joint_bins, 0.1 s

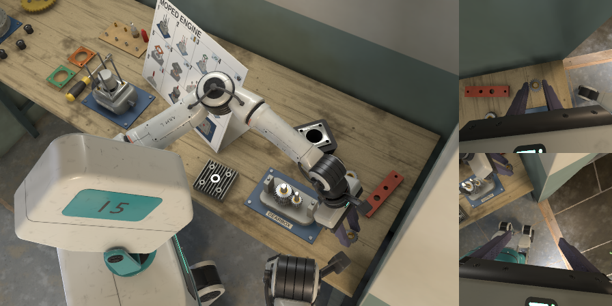R joints -23 134 61 115 -42 95 -121, 311 -205 291, 0 0 -100, 0 -100 0, 128. L joints 105 11 -107 79 -75 60 6, 541 -46 78, 17 -28 -94, -85 -52 0, 37. Torso joints 277. Base. Camera 231 -358 1202, 9 50 -86, 93 -35 -11

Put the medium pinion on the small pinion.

128 128 128 128 128 128 128 255 133 140 131 140 130 132 125 0 128 128 128 128
